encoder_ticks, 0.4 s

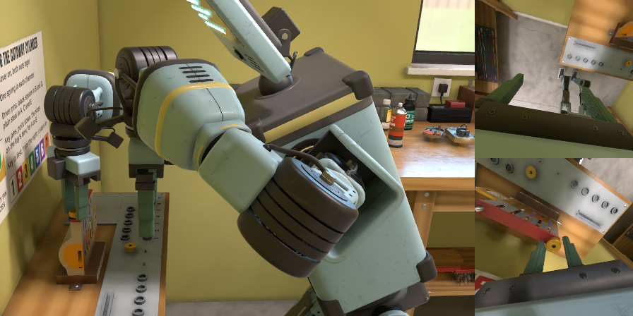R joints 126 -3 -87 70 -82 95 -148, 505 82 160, 1 1 -100, -66 75 0, 33. L joints 156 67 -95 124 120 -106 61, 352 306 267, 1 0 -100, 0 -100 0, 110. Torso joints 410. Base. Camera 310 1020 608, -12 -93 -34, -99 11 4
3486,2012,1055,2844,1115,3126,369,33,3819,2811,964,3459,3417,837,2739,110,410,0,0,2048

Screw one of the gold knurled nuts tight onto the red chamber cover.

3486,2012,1054,2844,1115,3126,369,0,3819,2812,964,3459,3417,837,2739,110,410,0,0,2048
